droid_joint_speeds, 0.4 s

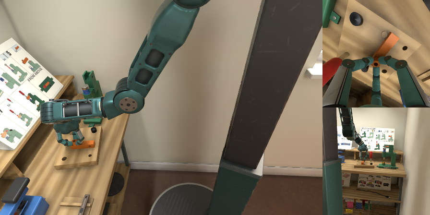R joints -25 23 62 -43 -80 -87, 520 122 893, 8 0 -100, -50 87 -4, 15, tips 0 -16 151, 12 7 152, -14 8 152. Torso joints 841. Base. Camera -69 479 1543, 33 -69 -65, -91 -41 -4

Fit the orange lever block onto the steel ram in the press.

[0.00, 0.02, 0.28, 0.02, -0.40, 0.11, 1.00, 0.000, 0.000, 0.000, 0.000, 0.000, 0.000, 0.000, 0.000, 0.000, 0.000, 0.000, 0.000, 0.000]
